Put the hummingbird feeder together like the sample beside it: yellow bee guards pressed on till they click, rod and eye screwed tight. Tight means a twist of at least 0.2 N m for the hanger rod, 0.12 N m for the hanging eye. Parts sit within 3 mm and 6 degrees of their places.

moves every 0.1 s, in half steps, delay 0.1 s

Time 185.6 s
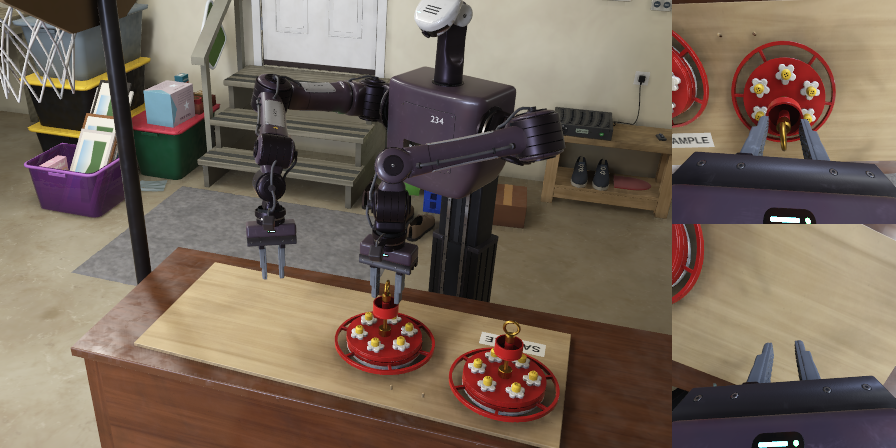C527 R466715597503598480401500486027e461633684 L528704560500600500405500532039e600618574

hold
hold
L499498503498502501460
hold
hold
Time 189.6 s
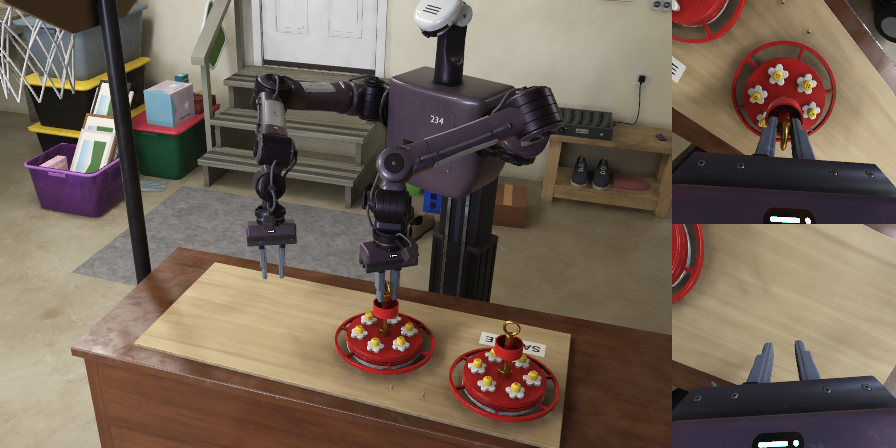C527 R466715597503598480401500486027e461633684 L528705560500600500401500487017e597608580

L503498501500522500500
hold
hold
L503498501500500500523
hold
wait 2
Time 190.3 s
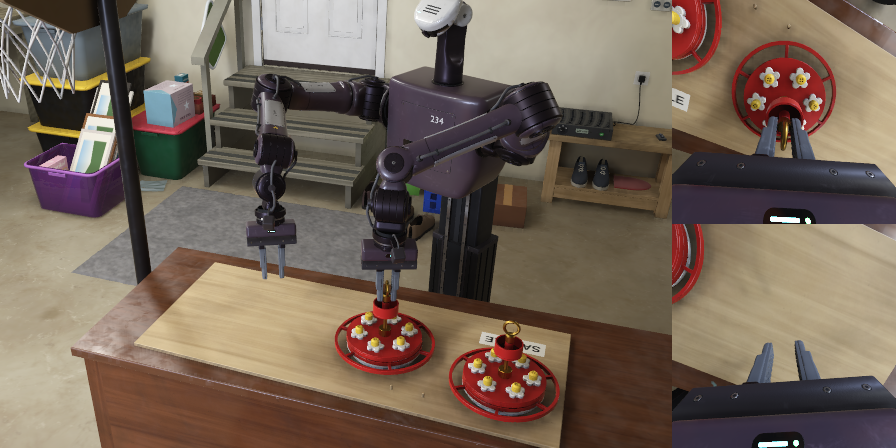C527 R466715597503598480401500486027e461633684 L528705560500600500400500497018e597607581

hold
L502500504
L500500504500476500500
L500498504500434500500
L501498502500406500500
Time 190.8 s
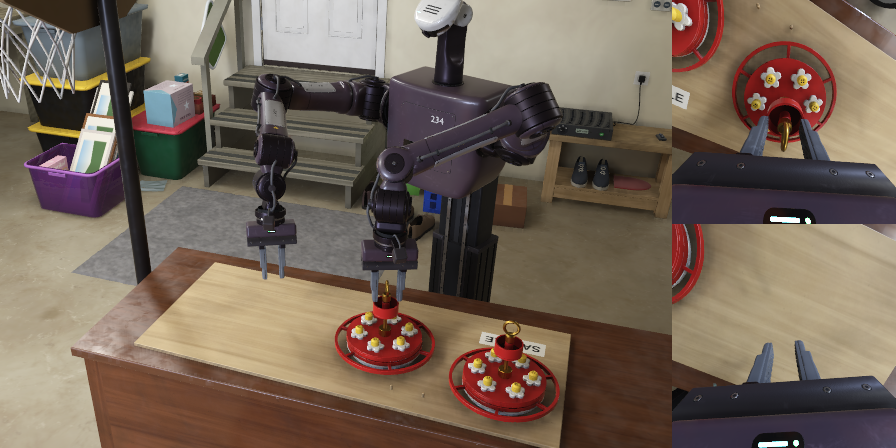C527 R466715597503598480401500486027e461633684 L528705560500600500401500483040e598609579

L503498501500396500500
L504500503500396500500
L502498504499396498500
L501498502499396498500
L502500504498396501500
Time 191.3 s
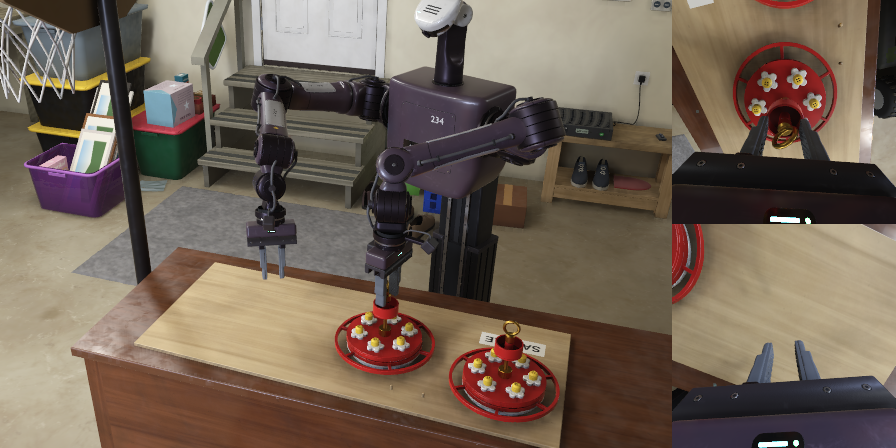C527 R466715597503598480401500486027e461633684 L528705560500600500459501409040e599615576

L502500504498396501500e496516493
L502498504500396500500e489502501
L501498502500396500500
L501498502500396500500e491504500
L501498502500394500500e490496503
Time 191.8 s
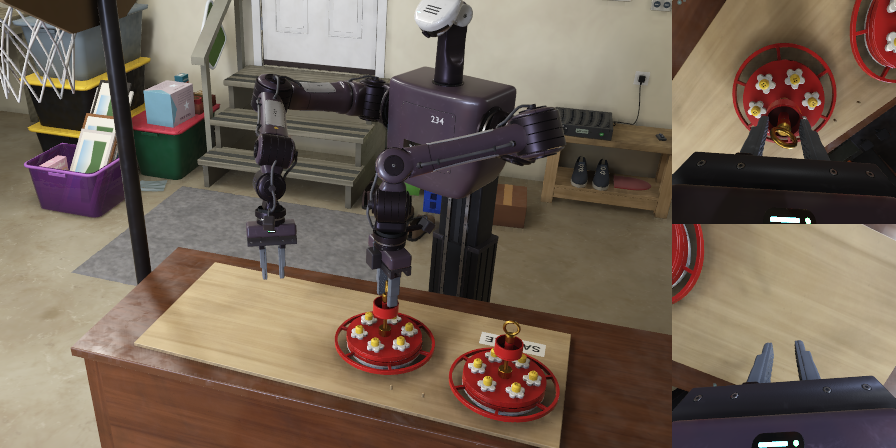C527 R466715597503598480401500486027e461633684 L528705560500600500554500416040e600617575

L500498504500396500500
L502500504500396500500e494500501
L503500501500396500500
L501496502499396498500e490498503
L502498504499394498500e490500503
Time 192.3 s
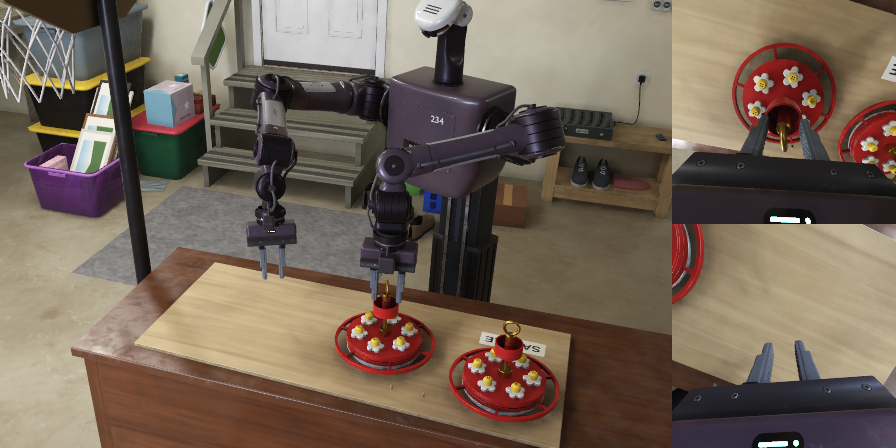C527 R466715597503598480401500486027e461633684 L528705560500600500600500500040e599617575

L500498504498396501500e494500501
L502500504500396500500e493502499
L503498501500396500500
L501498502500396500500e490500503
L501498502500396500500
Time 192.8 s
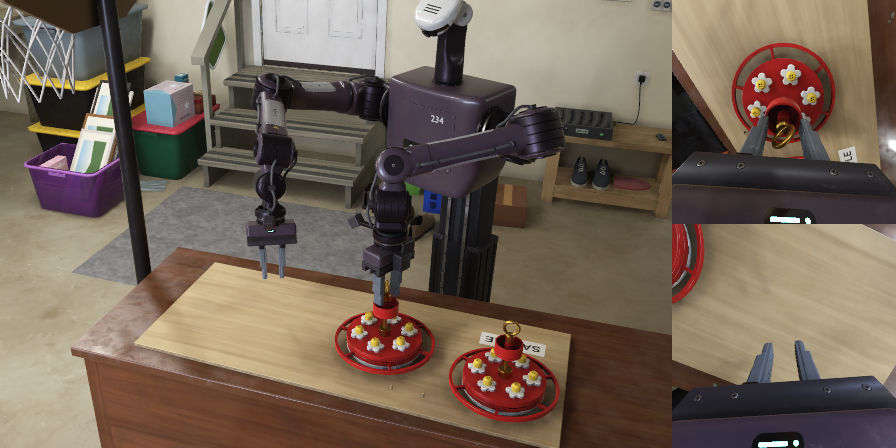C527 R466715597503598480401500486027e461633684 L528705560500600500555500584040e600617575

L502498504500396500500e490498503
L502500504500394500500
L502498504500394500500e491502500
L502500504500396500500e490498503
L501498502500396500500
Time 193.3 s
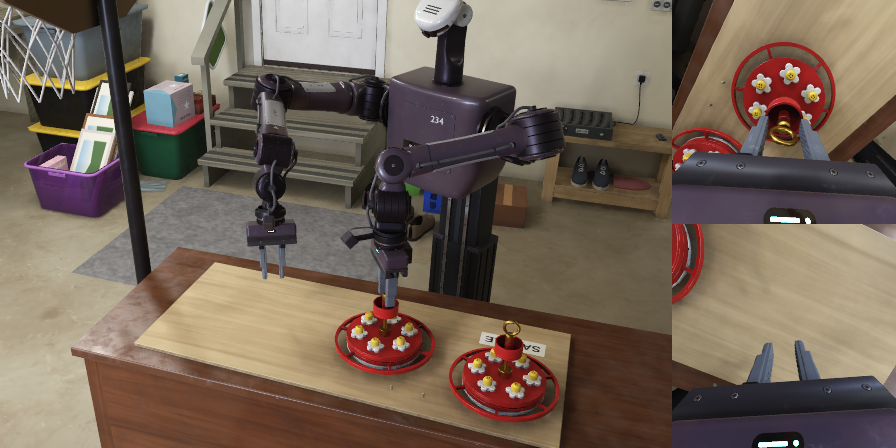C527 R466715597503598480401500486027e461633684 L528705560500600500459500591040e600617575

L502498504500396500500e495516494
L501498502500396500500e494508497
L501498502500420500500e490496503
L502498504500462500500
hold
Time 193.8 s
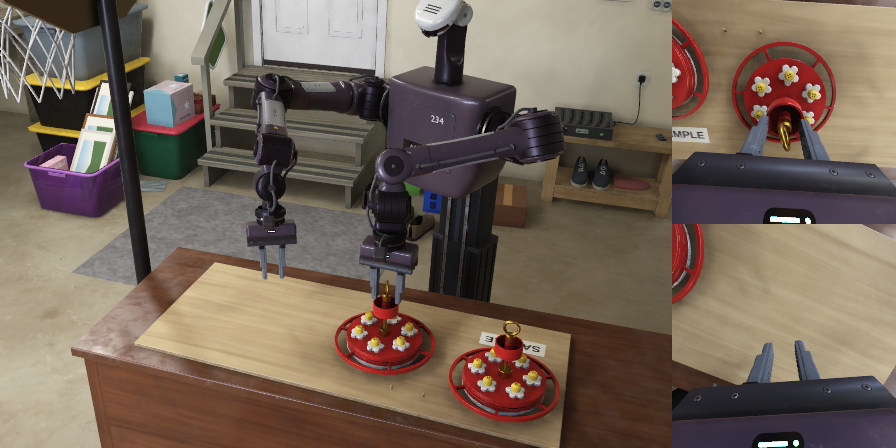C527 R466715597503598480401500486027e461633684 L528705560500600500405500530040e600618575

hold
hold
L501500502500500500460
hold
hold
hold
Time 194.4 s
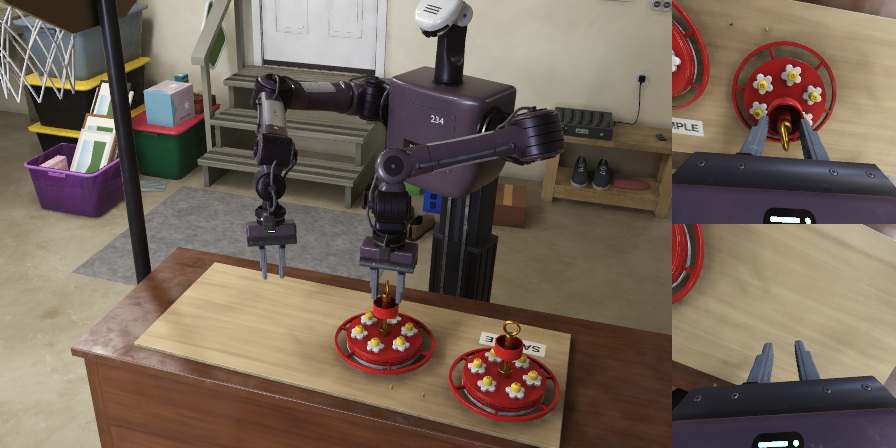C527 R466715597503598480401500486027e461633684 L528705560500600500404500528040e600618575

hold
hold
hold
hold
L502498504498508501500
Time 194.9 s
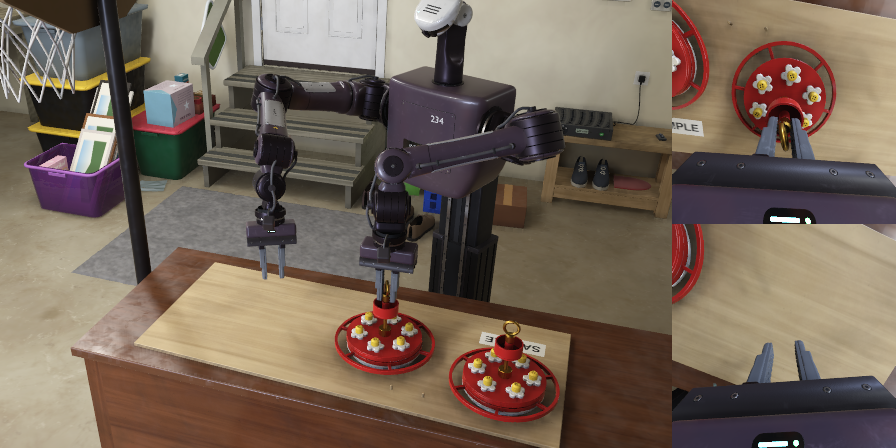C527 R466715597503598480401500486027e461633684 L528705560500600500404500528016e599618575

L502498504500524500500
L502500504500552500500
L502500504500582500500e489486508
L502500504500602500500
L502500504500608500500e486480512
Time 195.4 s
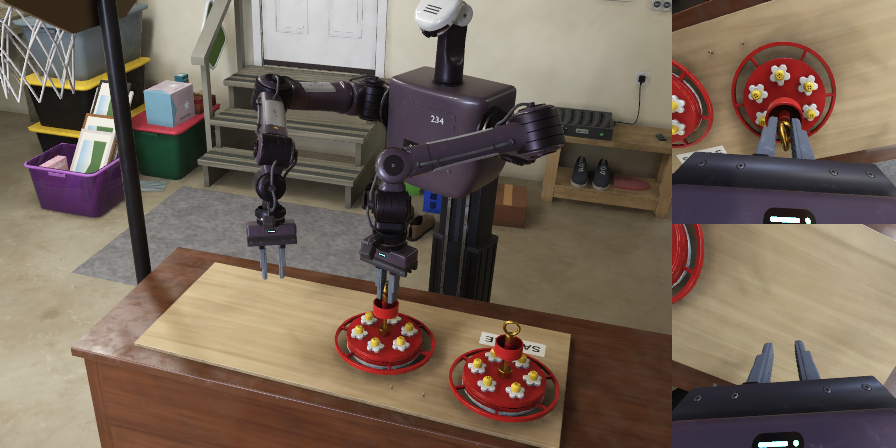C527 R466715597503598480401500486027e461633684 L528705560500600500436500577016e599615576

L502500504500610500500
L502500504500610500500
L502500504500610500500e488496504
L502500504500610500500e492508497
L502498504500608500500
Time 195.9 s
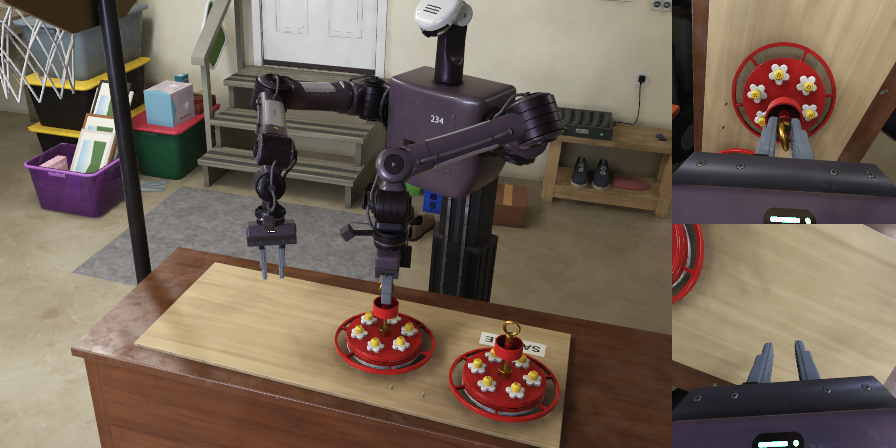C527 R466715597503598480401500486027e461633684 L528705560500600500534500594016e599612578

L502498504500608500500e491504500
L502498504500610500500
L502498504500610500500e490506498
L502498504500608500500
L502498504500608500500e491504500
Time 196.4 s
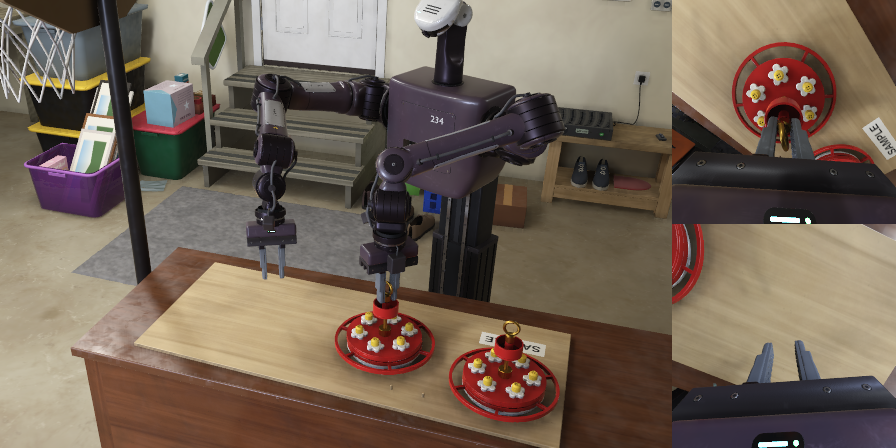C527 R466715597503598480401500486027e461633684 L528705560500600500598500518016e599611578

L503498505500610500500
L503498505500610500500e492508497
L503498505500610500500
L502498504500610500500e490506498
L502498504499608498500
